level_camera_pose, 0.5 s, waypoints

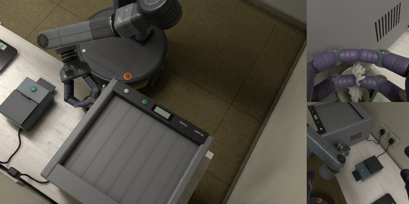R -438 744 678, 38 61 -69, -86 -3 -51, 151, tips 22 -87 176, 22 87 176, -22 87 176, -22 -87 176. L -170 1145 445, 36 44 -82, -92 28 -26, 0, tips 22 7 156, 22 -5 157, -22 -10 155, -22 9 154. Camera 1273, 6 92 38, 100 -6 0
R391686420538561431414497449151t500500500i500500500m500500500r500500500 L457786361536544418408528474000t500500500i500500500m500500500r500500500

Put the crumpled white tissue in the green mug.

L457786361536544418408528474033t500520500i500480499m500479500r500523502
